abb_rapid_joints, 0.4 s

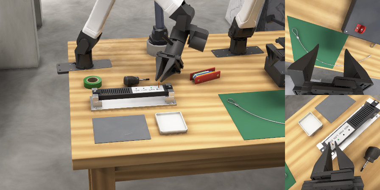R joints 62 25 104 62 135 -76, 341 -91 74, 56 -46 -69, -62 -79 2, 14. L joints 0 27 72 83 89 1, 399 294 120, -3 -2 -100, -1 100 -2, 75. Camera 1625 -446 788, -84 20 -50, 22 97 1
T_ROB_R: MoveAbsJ [62.1,25.4,104.4,61.7,135.1,-75.7], vmax, fine, tool0;
T_ROB_R: g_MoveTo 13.9;
T_ROB_L: MoveAbsJ [0.3,26.7,72.1,82.8,89.0,1.0], vmax, fine, tool0;
T_ROB_L: g_MoveTo 75.0;

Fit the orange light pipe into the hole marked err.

T_ROB_R: MoveAbsJ [51.2,21.5,91.7,71.3,107.4,-82.1], vmax, fine, tool0;
T_ROB_R: g_MoveTo 7.4;
